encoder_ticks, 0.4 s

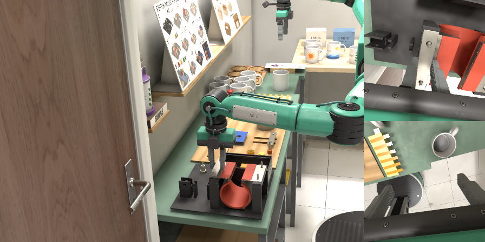R joints 137 64 -120 104 112 -98 37, 517 -396 307, 0 0 -100, 0 -100 0, 110. L joints 92 83 -88 88 90 -93 -80, 510 633 138, 1 0 -100, -100 -9 -1, 21. Torso joints 562. Base. Camera 69 1851 849, 38 -84 -39, -92 -38 -7
3610,2771,679,3232,3323,934,2465,110,3091,2997,1048,3053,3075,987,1139,21,562,0,0,2048

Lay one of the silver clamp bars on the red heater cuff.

3610,2771,679,3232,3323,934,2465,110,3089,2997,1047,3053,3075,988,1139,34,562,0,0,2048
